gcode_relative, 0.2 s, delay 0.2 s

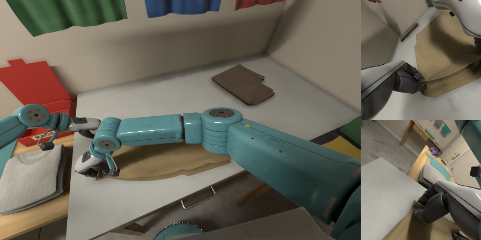R 375 221 862, 0 0 -100, 4 100 0, 5, tips 15 33 123, 19 51 125, 4 54 125. L 527 244 862, 0 0 -100, -42 91 0, 0, tips 16 -49 123, 22 -63 125, 5 -54 125. Base. Head -12 50. Camera 140 -16 1369, 63 -13 -77, -21 -98 0

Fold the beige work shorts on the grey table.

T1 G91 G1 X-0.3 Y3.2 Z0.2 A0.0 B0.0 C0.0 S46.2
T1 M100 (thumb) 0.1 2.0 0.0
T1 M100 (index) -0.2 1.4 -0.4
T2 G91 G1 X0.0 Y0.0 Z0.0 A0.0 B0.0 C0.0 S0.2
